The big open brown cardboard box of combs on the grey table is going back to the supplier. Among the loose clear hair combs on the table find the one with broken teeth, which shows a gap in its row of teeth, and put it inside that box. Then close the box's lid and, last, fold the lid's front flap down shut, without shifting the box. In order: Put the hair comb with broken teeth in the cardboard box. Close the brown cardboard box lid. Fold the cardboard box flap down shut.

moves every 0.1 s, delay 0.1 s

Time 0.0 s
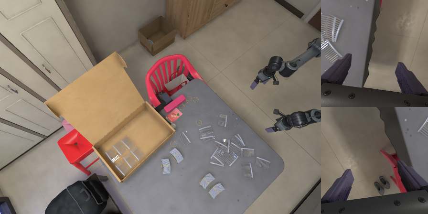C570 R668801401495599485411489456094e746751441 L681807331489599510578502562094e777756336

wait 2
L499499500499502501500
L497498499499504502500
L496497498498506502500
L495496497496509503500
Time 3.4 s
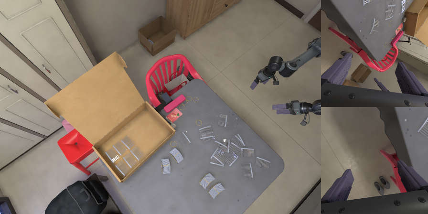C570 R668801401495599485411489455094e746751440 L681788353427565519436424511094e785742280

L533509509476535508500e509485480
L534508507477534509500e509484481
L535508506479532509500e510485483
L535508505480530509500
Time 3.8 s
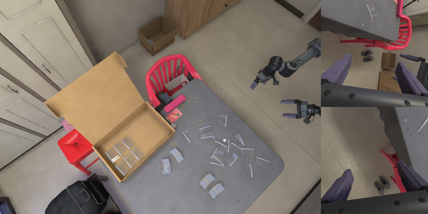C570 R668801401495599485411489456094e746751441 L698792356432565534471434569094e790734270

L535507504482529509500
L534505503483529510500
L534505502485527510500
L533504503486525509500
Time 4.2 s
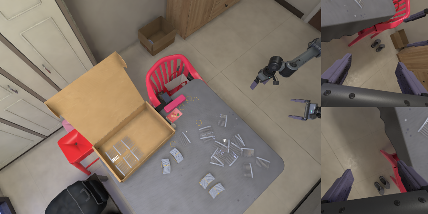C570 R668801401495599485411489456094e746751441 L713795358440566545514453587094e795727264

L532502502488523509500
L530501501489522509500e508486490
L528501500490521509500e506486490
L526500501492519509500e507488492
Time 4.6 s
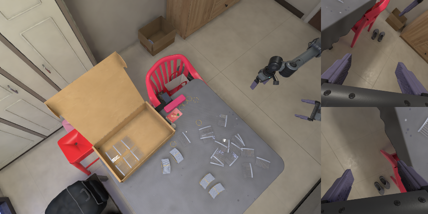C570 R668801401495599485411489456094e746751441 L726796358447566553549473583094e799721259

L524499501493517508500e508489494
L522498501494515508500e508490495
L520498501495513507500e507491495
L518498501496512506500e506492496
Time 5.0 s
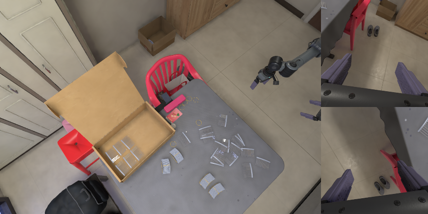C570 R668801401495599485411489456094e746751440 L736795359452565558569488571094e803717257

L515498500496510506500e505493496
L512498500497508505500
L510498501498507504500
L509498501498506503500
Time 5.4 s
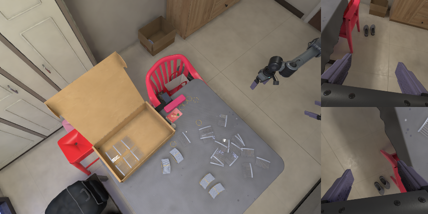C570 R668801401495599485411489456094e746751441 L742794359455565561579497562094e805714256

L506499500499504503500
L503500500499502502500
L502500500
hold
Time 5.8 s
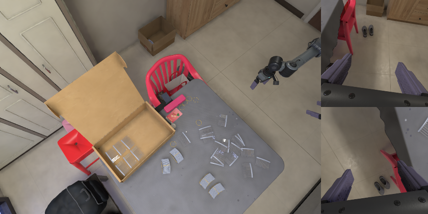C570 R668801401495599485411489456094e746751441 L744794359455564562581500558094e806714255

hold
hold
B502500498
B508500492
B517500483
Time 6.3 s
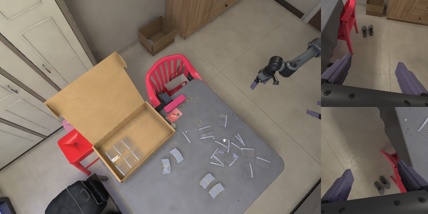C570 R667802402495599485411489456094e746751440 L743794359456564563582500558094e804714254

B526499474
B534498466
B541498459
B548498452
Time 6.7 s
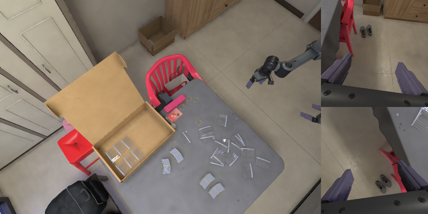C570 R658801403494599486407489465094e740751433 L729794352462564567587500549094e779714242

B554497446
B559496441
B563496437
B566495434
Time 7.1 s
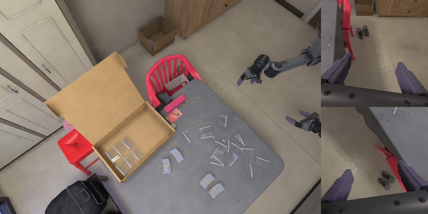C570 R642801407491599487402489482094e728751422 L703794344474564572594500533094e733714227

B568495431
B569495430
B570495430
B569495431
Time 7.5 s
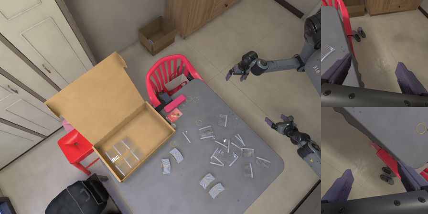C570 R624801415489599489401489504094e712751412 L670794341490564576599500512094e675714221

B566495433
B563495436
B560496440
B555497445
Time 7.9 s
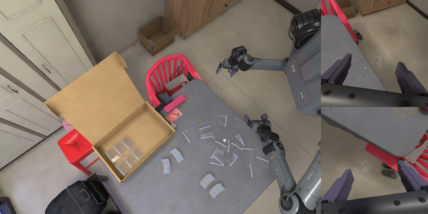C570 R609801427487599492403489523094e695751406 L640794345505564576600500493094e621714226

B549497451
B542498457
B535498464
B527499472
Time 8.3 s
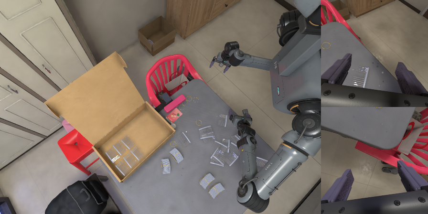C570 R601801436486599493407489536094e683751404 L620794351516564575598500479094e586713235

B519500481
B511500489
hold
hold
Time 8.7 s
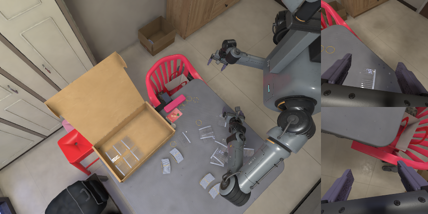C570 R598801439485599494409489540094e679751404 L615794353519564574597500475094e575713239

hold
hold
hold
hold
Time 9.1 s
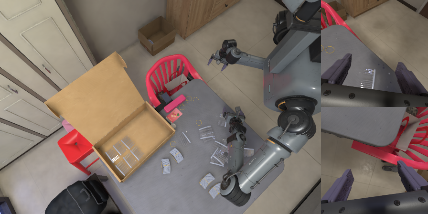C570 R599801439486599494409489539094e679751404 L615794353519564574597500475094e576713239

hold
R500501500 L500501500
R500506500e500506500 L500506500e500506500
R500514500e501515501 L500514500e500515500
R500522500e500521499 L500521500e500521500
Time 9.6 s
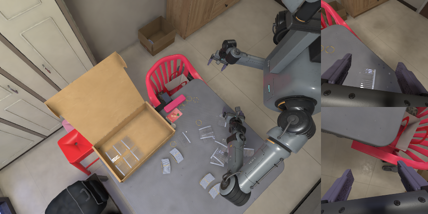C570 R599804439486599494409489539094e679754404 L615796353519564574597500476094e576717239

R500526500e496522493 L500526500e500524501
R500526500e495521491 L500526500e500524502
R500522500e499521498 L500522500e500521500
R500520500e500521501 L501520500e500521500
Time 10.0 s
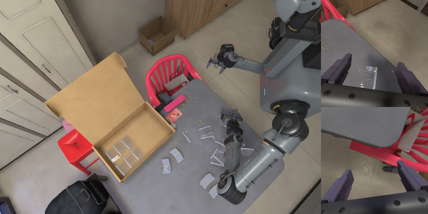C570 R599815439486599494409489540094e678763401 L615807353519564574597500475094e576727240

R500520500e500520500 L501520500e500520500
R500520500e500520501 L500519500e500520500
R500516500e504520507 L500516500e500519499
R500509500e507516512 L500510500e500513498
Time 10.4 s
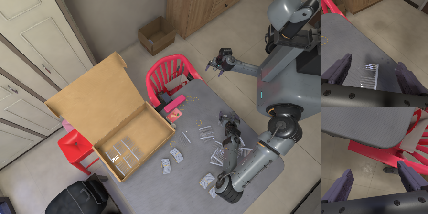C570 R599823439486599494409489540094e678772402 L615815353519564574597500475094e576735239

L500503500
hold
hold
hold
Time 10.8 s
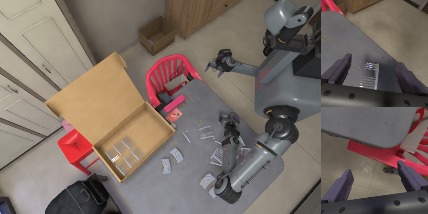C570 R599825439486599494409489539094e679774404 L615817353519564574597500475094e576737239

hold
L501509500500500500497
L500519499500500500492
L501529498
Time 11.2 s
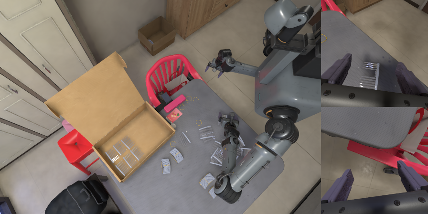C570 R599825439486599494409489540094e679774404 L615820353519564574597500475094e576738240

L501536497500500500486
L502539497
L501537498500500500492
L501529498
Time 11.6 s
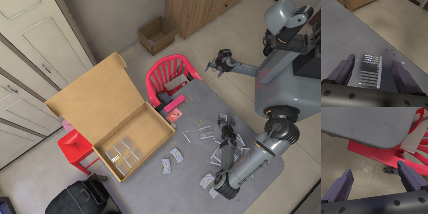C570 R599825439486599494409489539094e679774404 L616835352519564574597500475078e578746245

L500519498
L500510499
hold
hold
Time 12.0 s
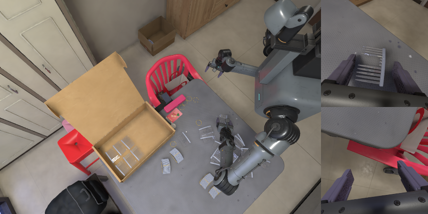C570 R599825439486599494409489539094e679774404 L616842351519564574597500475078e579749247

hold
L500501500500501500500
L500503501
L500505501
L501505501500501500500
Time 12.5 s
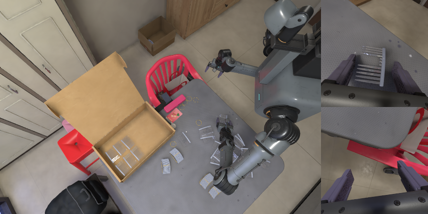C570 R599825439486599494409489539094e679774404 L616843352519564574597500475078e579749248

L501505501
L500505502
L500506501
L500500500
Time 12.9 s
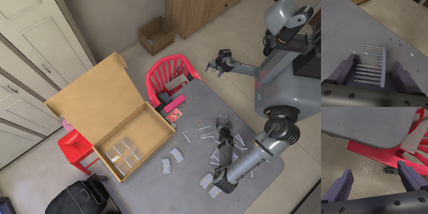C570 R599825438486599494409489539094e679774404 L616845352520564574596500474078e579750249

hold
hold
L500500500
hold
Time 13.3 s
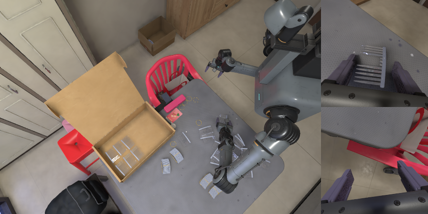C570 R599825439486599494409489540094e679774404 L616845352520564574596500474078e579750248

hold
L500500500500500500487
L500500500
L500499500
hold
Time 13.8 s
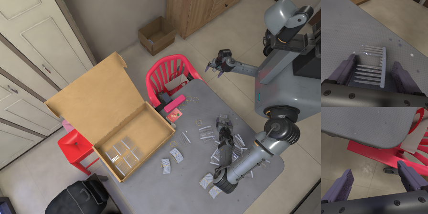C570 R599825439486599494409489539094e679774404 L616844352520564574596500474065e579750248

L500500500500500500491
hold
hold
hold
L500500500500500500496
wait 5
L491490500500499500500
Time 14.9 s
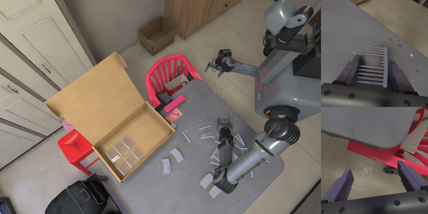C570 R599825439486599494409489539094e679774404 L616844352520564574596500474060e579750248

L482479500500497500500
L473469500500496500500
L468462500500495500500
L466459500499494500500
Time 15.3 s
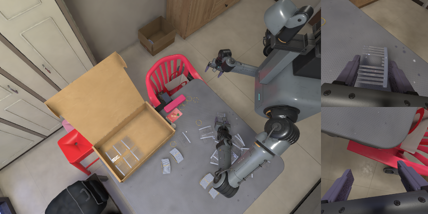C570 R599825439486599494409489539094e679774404 L606832352516564575598500479060e576741242

L465459500500494500500
L465459500500494500500
L465459500500494500500
L464461500500493500500e495472489
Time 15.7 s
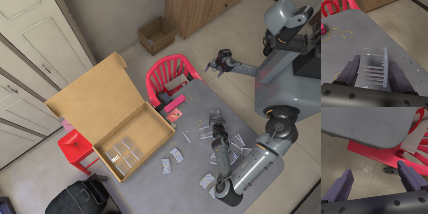C570 R599825439486599494409489539094e679774404 L590813352509565575599500489060e575729235

L462463500500493499500e496474491
L458467501500492499500e498478492
L454471500500490500500e498481495
L450477500499489500500
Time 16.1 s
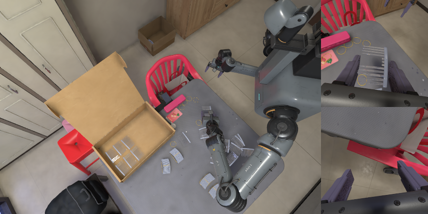C570 R599825439486599494409489539094e679774404 L572799352499565576600499502060e573718232

L448483500499488500500
L446489500499486500500
L445494499499486500500
L444497499499485500500
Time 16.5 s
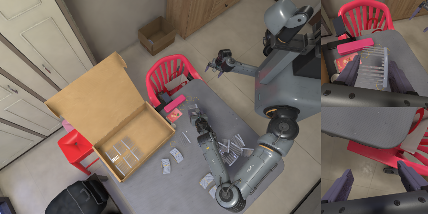C570 R599825439486599494409489539094e679774404 L549793352485566573598499521060e570715233

L444499498499484500500e488498510
L445500498500485500500e487498512
L444500498500485500500
L444500498499485500500
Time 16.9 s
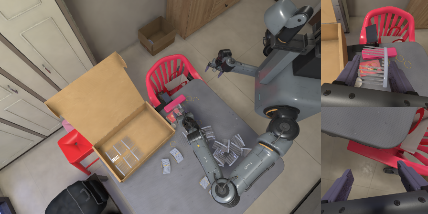C570 R599825439486599494409489539094e679774404 L524793351469567568590498543060e565715238

L445500498498485500500
L445501498499484500500
L445504498499484500500
L447511498499485500500e484505524
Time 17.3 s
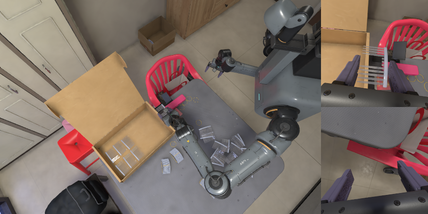C570 R599825439486599494409489539094e679774404 L499794350455568557578499563060e559716246

L450518498499486500500e484507527
L457528497499487500500
L464538498499488500500
L474546498499491500500
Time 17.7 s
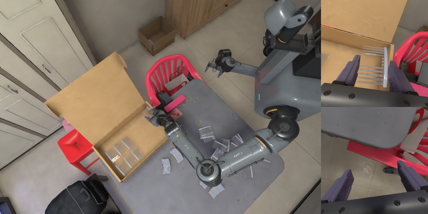C570 R599825439486599494409489539094e679774404 L480806349445569546564499577060e553722259

L482550499499493501500
L487552498500494501500
L490552499500495500500
L492550499499496500500
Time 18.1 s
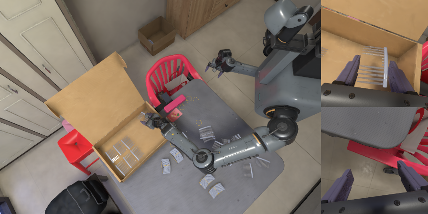C570 R599825439486599494409489539094e679774404 L472827349440569541556499583060e553735272

L493545499499497500500
L497535499500498500500
L500523499
L501511499
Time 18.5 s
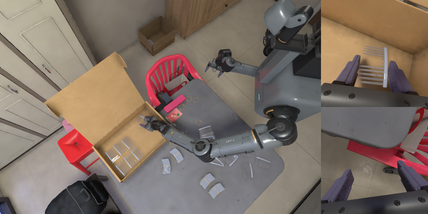C570 R599825439486599494409489539094e679774404 L470843349439569539553500585060e556745284

hold
hold
hold
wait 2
L500501500499500500512
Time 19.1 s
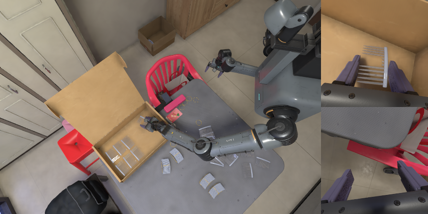C570 R599825439486599494409489539094e679774404 L470843349439569539553500585060e556745284

hold
L500500500500500500500
hold
hold
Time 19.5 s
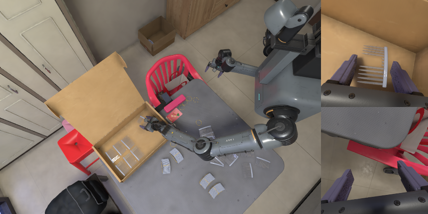C570 R599825439486599494409489539094e679774404 L470843349439569538553500585072e556745285

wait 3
L505488495500501500500
L510475490501502500500
L514464484501503500500
L518457482501504500500
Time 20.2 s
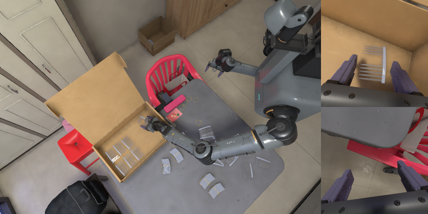C570 R599825439486599494409489539094e679774404 L473836346440569540555500584072e555739271

L520454481500504501500
L522456479500504501500
L525459477501505500500e512469456
L528463474501506500500
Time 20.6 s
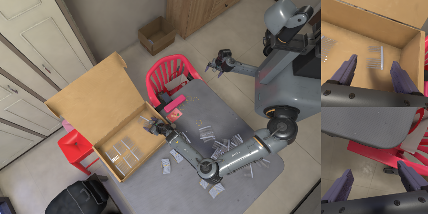C570 R599825439486599494409489539094e679774404 L483817337441568543560500580072e559725250

L531470470501507501500
L535479467501508501500
L537488465502509501500
L537497465502509501500
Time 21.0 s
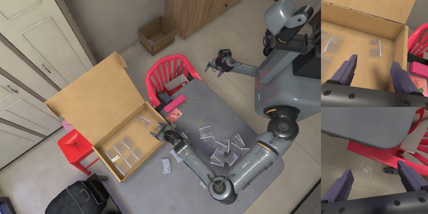C570 R599825439486599494409489539094e679774404 L497805323445567550568500574072e571716232

L537507465501509501500
L535513468501508501500
L531520471501506501500
L528526473501505501500
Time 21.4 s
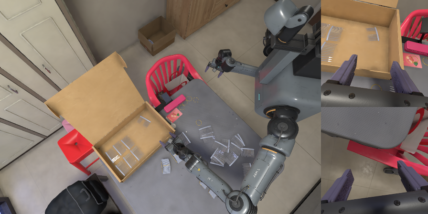C570 R599825439486599494409489539094e679774404 L511807310450565557575500566072e582714224

L524531476
L521532479500502500500
L517527484500502500500
L513521487500502500500
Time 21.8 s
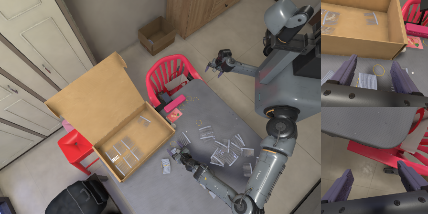C570 R599825439486599494409489539094e679774404 L523822298453565561579500561072e587717222

L507512492
hold
hold
L500500501
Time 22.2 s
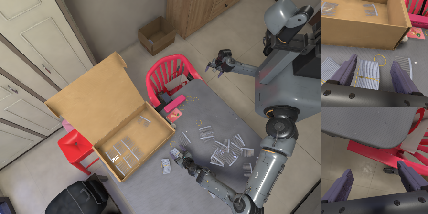C570 R599825439486599494409489539094e679774404 L525826296454564561580500560072e587718222

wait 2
R499500500
R495499501501497501500
R488499501503493502500
R479498502505489503500
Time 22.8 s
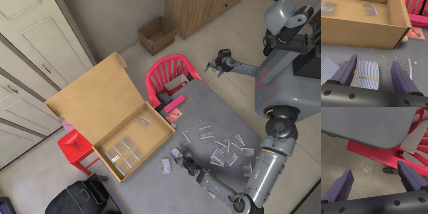C570 R597824439485599495408488536094e678774404 L525826296454564561580500560072e587718222

R469496503508484505500
R460493504511480506500
R452489503514475507500
R444485502516471509500e475509519
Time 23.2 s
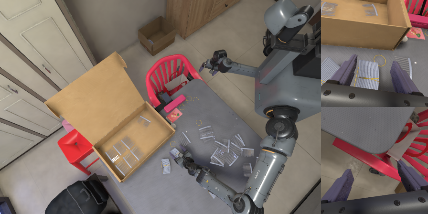C570 R582822440478598503403478509094e672777411 L525826296454564561580500560072e587718222

R436480500519468510500e469509516 Le497498501
R428475497523465511500e466507519
R424468493527462512500e464505521
R421461488530460512500e462503523
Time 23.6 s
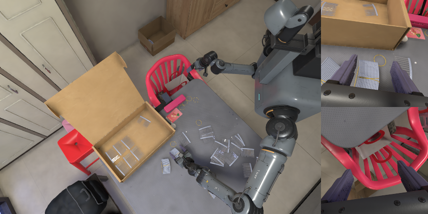C570 R553813440459589517417471453094e657781421 L525826296454564561580500560072e587718223

R420455482534458513500e460499525
R420450476538458514500e460496526
R424447469541458514500e458493528
R430446463544458514500e458489530
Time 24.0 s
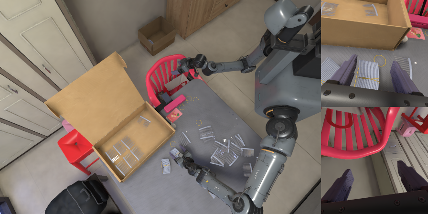C570 R523796433433570525460494409094e643780431 L525826296454564561580500560072e587718223

R438448459547459515500e459484532
R446452456549460515500
R455459455549462515500
R463467457550465514500
